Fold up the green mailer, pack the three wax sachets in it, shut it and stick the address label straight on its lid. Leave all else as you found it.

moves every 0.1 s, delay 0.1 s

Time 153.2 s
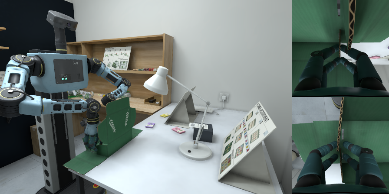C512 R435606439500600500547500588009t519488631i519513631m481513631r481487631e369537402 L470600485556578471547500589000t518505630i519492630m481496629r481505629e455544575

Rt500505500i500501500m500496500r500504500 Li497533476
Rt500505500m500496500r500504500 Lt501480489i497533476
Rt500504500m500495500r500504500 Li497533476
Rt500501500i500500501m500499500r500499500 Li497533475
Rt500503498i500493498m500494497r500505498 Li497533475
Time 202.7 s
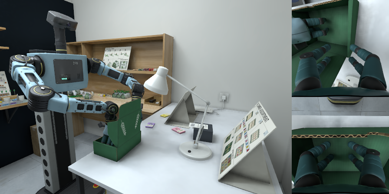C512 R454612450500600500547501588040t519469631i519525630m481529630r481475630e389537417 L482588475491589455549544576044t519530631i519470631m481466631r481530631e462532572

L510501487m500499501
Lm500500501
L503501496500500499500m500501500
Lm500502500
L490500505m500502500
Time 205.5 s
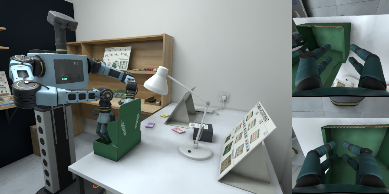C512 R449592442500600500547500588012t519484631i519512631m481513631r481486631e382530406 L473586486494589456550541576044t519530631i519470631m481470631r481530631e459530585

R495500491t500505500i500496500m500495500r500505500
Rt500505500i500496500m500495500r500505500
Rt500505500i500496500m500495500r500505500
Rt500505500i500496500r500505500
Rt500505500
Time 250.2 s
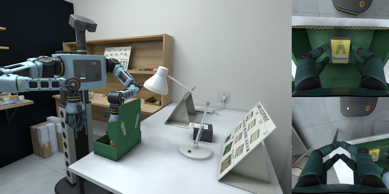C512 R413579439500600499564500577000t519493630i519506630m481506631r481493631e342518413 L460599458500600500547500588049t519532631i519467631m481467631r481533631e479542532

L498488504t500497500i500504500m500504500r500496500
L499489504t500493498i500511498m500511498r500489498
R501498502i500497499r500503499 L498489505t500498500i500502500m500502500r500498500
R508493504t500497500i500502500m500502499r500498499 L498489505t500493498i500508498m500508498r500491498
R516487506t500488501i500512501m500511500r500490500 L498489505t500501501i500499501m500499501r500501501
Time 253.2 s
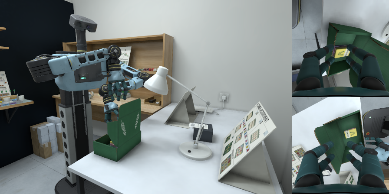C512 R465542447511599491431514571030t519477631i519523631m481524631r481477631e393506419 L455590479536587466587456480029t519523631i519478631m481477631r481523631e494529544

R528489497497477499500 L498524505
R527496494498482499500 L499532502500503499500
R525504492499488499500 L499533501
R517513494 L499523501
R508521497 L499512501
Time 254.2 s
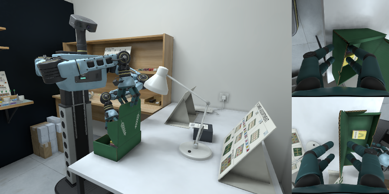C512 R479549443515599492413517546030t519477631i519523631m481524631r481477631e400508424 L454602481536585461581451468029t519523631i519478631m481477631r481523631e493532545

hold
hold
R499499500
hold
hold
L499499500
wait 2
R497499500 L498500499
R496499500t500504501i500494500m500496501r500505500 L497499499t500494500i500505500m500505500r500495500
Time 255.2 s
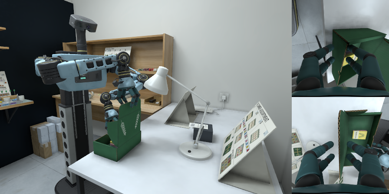C512 R479550443515598492413517546030t519477631i519523631m481524631r481477631e400509423 L454602481536585461581451469029t519523631i519478631m481477631r481523631e493532545

L497499499
Rt500505500i500494500m500495500r500505500 Lt500494500i500505500m500505500r500495500
Rt500506500i500494500m500494500r500505500 Lt500494500i500505500m500505500r500495500
Rt500506500i500494500m500494500r500505500 Lt500494500i500505500m500505500r500495500
Rt500505500i500494500m500494500r500505500 Lt500494500i500505500m500505500r500495500
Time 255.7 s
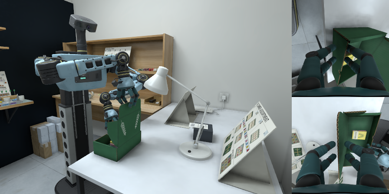C512 R478549443515598492413517546018t519482631i519517631m481519631r481482631e399509423 L454602480536585461581451469017t519516631i519483631m481483631r481517631e493533544

Rt500506500i500494500m500494500r500505500 Lt500494500i500505500m500505500r500495500
Rt500506500i500494500m500494500r500505500 Lt500494500i500505500m500505500r500495500
Rt500506500i500494500m500494500r500505500 Lt500494500i500505500m500505500r500495500
Rt500506500i500494500m500494500r500505500 Lt500499499i500505500m500505500r500495500
Rt500501500i500499500m500494500r500505500 Li500500499m500500499r500495500
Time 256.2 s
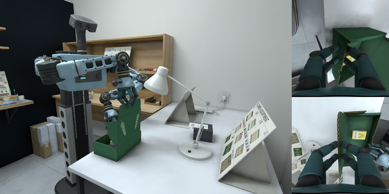C512 R479549443515598492413517546003t519490631i519509632m481511631r481488631e399509423 L454602480536585461581451469003t519509632i519489631m481489631r481511631e493533544

Rm500499500r500506500 Lt500496498i500502499m500502499r500498499
Rt500511495i500484492m500487493r500513494 Lt500487495i500515493m500515493r500486493
Rt500520489i500472483m500474484r500525485 Lt500479490i500527485m500527485r500474484
R499500500t500525485i500463474m500465475r500533476 Lt500475485i500534477m500534477r500468477
Ri500465474
Ri500465475m500467476 Li500532478m500532478
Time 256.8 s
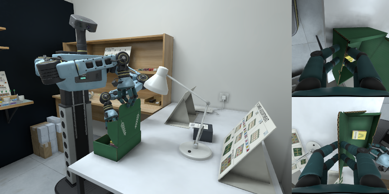C512 R479549443515598492413517546000t519494631i519507631m481506631r481493631e399509423 L454602480535585461582452468000t519506631i519492630m481492630r481506631e493533544

Lm500531479
Li500531479
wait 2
R487501507496500493500
R477503512492500486500
R475504512490500481500
R480505509490500479500 L499499500499499499500
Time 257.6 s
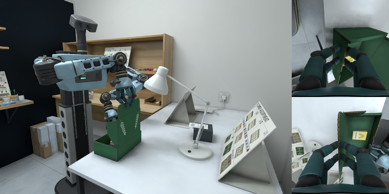C512 R476550445522597488414525545000t519494631i519506631m481506631r481493631e395510420 L454602480535585461582452468000t519506631i519493630m481492630r481506630e493532544

R488507506490500479500
R492508504490500479500
R496509502490500479500
R498511500490500479500
R499514500489500479500i500467477m500469478r500533476e485512496
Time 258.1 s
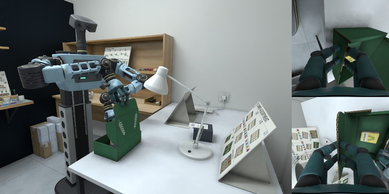C512 R471551447549583473427556538000t519493631i519506631m481506630r481493631e384513415 L454602480535585461582451469000t518506631i519493630m481492630r481506630e493533544

R500516499489500479500i500467476m500469478r500533476
R501519499490500479500
R502521498490500479500
R502522498490500480500
R502521498491500481500
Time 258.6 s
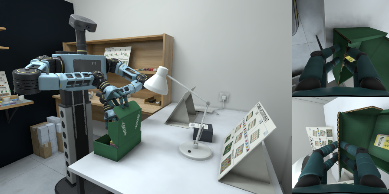C512 R472555447571558462448581527000t519493631i519505631m481505630r481493631e378519414 L454602480535585461582451468000t519506631i519493630m481492630r481506630e493532544

R503520498492500483500i500466475m500468476r500532477
R505520497493500486500
R505520497494500489500
R505519497496499492500i500465474r500531479
R503514498
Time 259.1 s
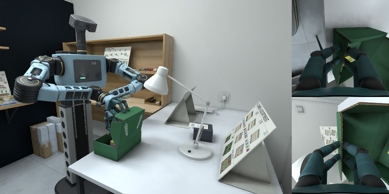C512 R474561446583535456469594516000t519494630i519506631m481506631r481494630e377528416 L454602480535585461582451468000t519506631i519493630m481492630r481506630e493532544

hold
Rt500522488r500530480
Lr500469476
hold
Ri500464473m500466474
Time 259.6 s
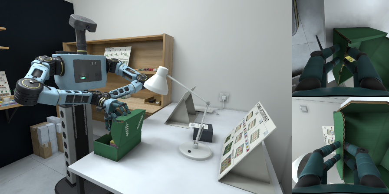C512 R475564445584530455474595514000t519494630i519507632m481507631r481494630e376530417 L454602480535585461582451469000t519506631i519493630m481492630r481506630e493532544

R498499500502500505500t500511495i500480489m500481489r500516492
R495490501506501511500t500501500i500501500m500501500r500501500
R492482503509501517500t500498500i500502500m500502500r500498500
R491478504510500521500t500496500i500503500m500503500r500496500
R490478505510499522500t500489500i500511499m500510499r500489500
R490481506510499521500t500476500i500523498m500522499r500474500
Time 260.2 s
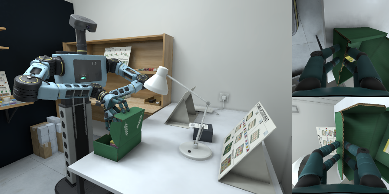C512 R473560446578546458460589522002t519492630i519510632m481510632r481492630e377525415 L454602480535585461582452468000t518506631i519493630m481492630r481506630e493532544

R483478510509500519500t500474500i500525498m500524499r500474500
R471471516508500516500t500482500i500518499r500482500
R474465514507500515500t500493500i500509500
R495460503508500517500i500503500
R517462492509500520500 L499499501
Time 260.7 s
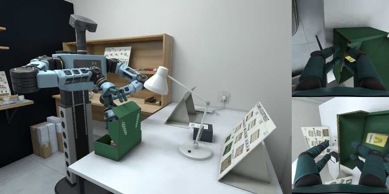C512 R464550450564569466439572532054t519465631i519535631m481534631r481466631e378515413 L454602480536585461582452469000t518506631i519493630m481492630r481506630e493533544

R532467486511500521500
R534480485511500520500
R532497486509500517500
R524507489507500512500
R514508494
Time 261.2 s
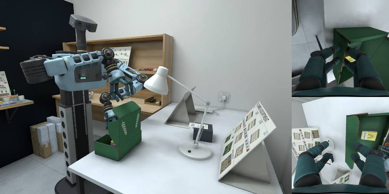C512 R475540445541588478422547541055t519465631i519536631m481536631r481465631e389507417 L454602480536585461582452469000t519506631i519492630m481492630r481506630e493533544

hold
hold
R499500500
hold
R499502500500500500500
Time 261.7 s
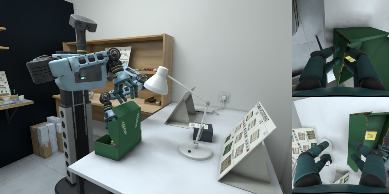C512 R478542443536591481419541543055t519465631i519536631m481536631r481465631e393507419 L454602480536585461582451469000t519506631i519492630m481492630r481506630e493533544

R501513501501499503500
R500524502502498505500
R488527508502497506500
R473524514503498506500
R463522518503499505500e484508492
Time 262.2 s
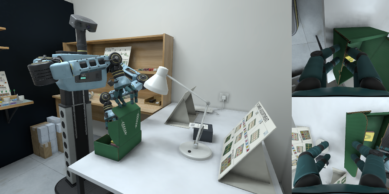C512 R477549445531594484416535542055t519465631i519535631m481535631r481465631e393510419 L454602480536585461582452469000t519506631i519492630m481492630r481506630e493533544

R462525518503500505500
R466529516503500506500
R473533513502500506500
R481532510502500505500m500501501
R487528506501500502500 Lt500477486r500468475
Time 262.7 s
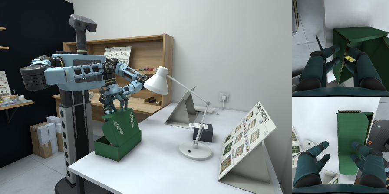C512 R463561451525596487414528543054t519465631i519534631m481535631r481465631e387514416 L454602480536585461582452469000t519506631i519492630m481492630r481506630e493533544

R493522503500500499500
R497517502498500497500
R500513500497500494500
R502509499497500494500t500505500i500495500m500495500r500505500
R501507500i500490500m500490500
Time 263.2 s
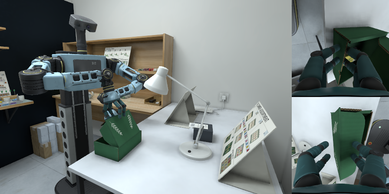C512 R461569452527595486415530542054t519465631i519535631m481536631r481465631e384519416 L454602480536585461582452469000t519506631i519492630m481492630r481506630e493533544

R499506501499500499500t500505500i500495500m500495500 Lt500482490i500524486m500524486r500474483
R498506501501500502500t500505500i500502500m500501500r500505500 Lt500494497i500509496m500509496r500491495
R498506501501500503500t500505500m500504500r500504500 Lt500501500i500499500m500499500r500501500
R497506501502500504500r500504500 Lt500503500i500497500m500497500r500503500
R497505502502500504500t500504499i500490499m500490499r500507499 Lt500504500i500495500m500495500r500504500
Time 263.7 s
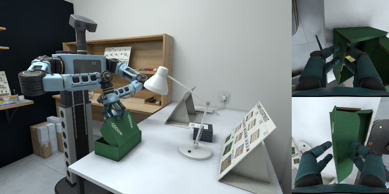C512 R460571453526596487414530542043t519473631i519533631m481532631r481472631e383520416 L454602480536585461582451469001t519508631i519491630m481491630r481509631e493533544

R497503502i500488499m500488499 Lt500509499i500491500m500491500r500508499
Rt500503500i500488499m500488499r500506499 L499499501500500499500t500509499i500493500m500493500r500508499
Rt500503499i500493499m500492499r500506499 L500494501500498496500t500506500i500497501m500497501r500506500
Rm500494499 L500487500500497491500t500501501r500502501
Ri500496499 L499479500499496486500
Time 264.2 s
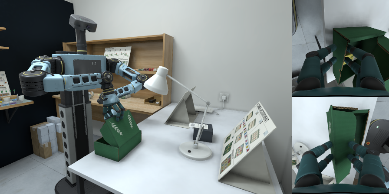C512 R459572453523597488414526543035t519475630i519526630m481526631r481475630e384520416 L454601480538584461581449470018t519518631i519483631m481483631r481517631e493533544

L497475500498496482500t500495500i500505500m500505500r500496500
Rt500503500 L497478501498496479500t500494500i500505500m500505500r500495500
R500500500 L498484500498497477500t500494500i500505500m500505500r500495500
L499492500498498477500t500494500i500505500m500505500r500495500
L500498500498498477500t500494500i500505500m500505500r500495500e477505472
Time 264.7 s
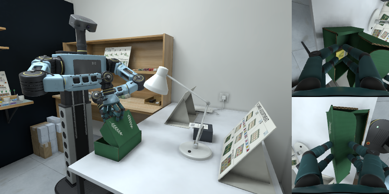C512 R459572453523597488414526543034t519475630i519526630m481526631r481475630e384520416 L454592480561569461565428475007t519511631i519488631m481489631r481513631e487533534

L500503500497499477500t500494500i500505500m500505500r500495500e474495465
L501505500497499478500i500505500m500505500r500495500e467475451
L502505500498499484500r500495500e471473458
R499501500 L503506500499499491500t500493497i500510496m500509496r500491496e481483475
R497504502498500498500 L502507501t500495498i500507497m500506498r500495498
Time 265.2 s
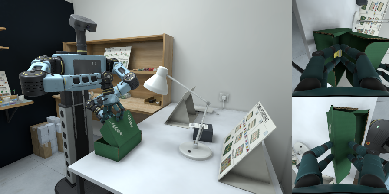C512 R459572453524597488414526543034t519475630i519525630m481526631r481475630e384520416 L455593480579546460542411479000t519506632i519493632m481494632r481507632e475529518

R494508503497500496500i500497499m500497499r500504499 L501507502i500506498m500505498
R491514505496500493500t500501500i500499500m500499500r500501500 L500505502i500505498m500505498
R488519506496500492500t500499500i500501500m500501500r500499500 Li500504498
R488522506496500490500 L500504501t500495497i500503498m500503498
R488524506495500490500t500499500r500499500 Li500502498
